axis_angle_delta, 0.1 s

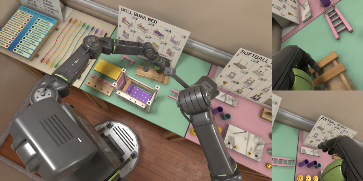R 478 -130 1206, 0 0 -100, 100 0 0, 96, tips 15 -12 123, 21 106 124, 4 106 125, -13 107 122, -28 104 102. L 604 104 806, 0 0 -100, -53 85 0, 15, tips 15 -26 124, 15 -68 125, 7 -43 74, -10 -40 66, -22 -40 59. Base. Camera 191 -137 1829, 20 24 -95, 75 -66 -1

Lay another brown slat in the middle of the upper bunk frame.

right position: 0.0 0.0 0.0
left position: -0.7 -0.6 -1.9; gripper: 1.5; thumb: 0.0 0.0 0.0; index: 0.0 0.0 0.0; middle: 0.0 0.0 -0.1; ring: 0.0 0.0 0.0; little: 0.0 0.0 0.0
base: 0.0 0.0 0.0
